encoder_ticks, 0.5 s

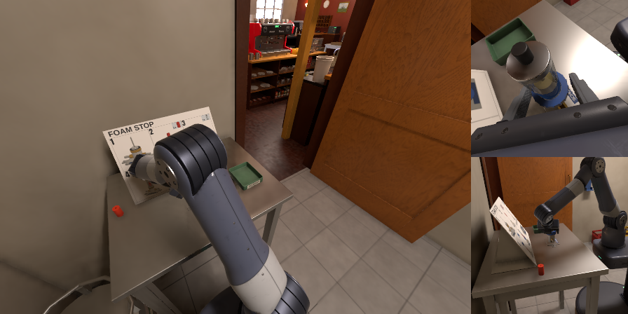R joints -25 40 78 -35 96 -44, 465 48 65, -19 -72 -66, -97 25 0, 68. Torso joints 403. Camera 19 118 580, 70 -33 -63, -43 -91 0
1763,2499,2937,1646,3145,1553,68,403

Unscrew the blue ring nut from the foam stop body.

1710,2388,3122,1503,2923,1414,45,403
